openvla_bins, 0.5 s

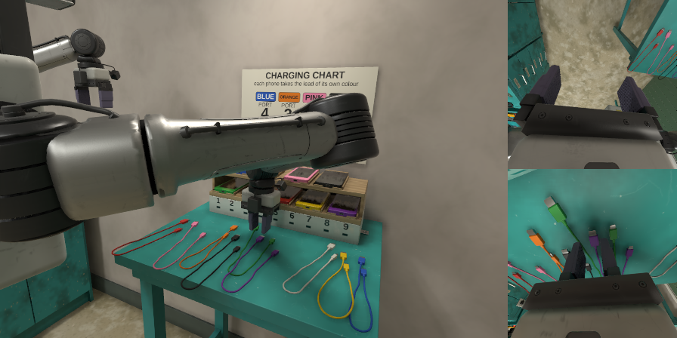R 17 157 767, -3 97 24, 88 14 -46, 27. L -501 -207 868, -3 97 25, 90 13 -41, 94. Base. Camera 383, 3 -97 -24

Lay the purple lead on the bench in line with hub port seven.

129 148 132 128 130 128 74 128 128 128 128 128 128 255 128 128 128
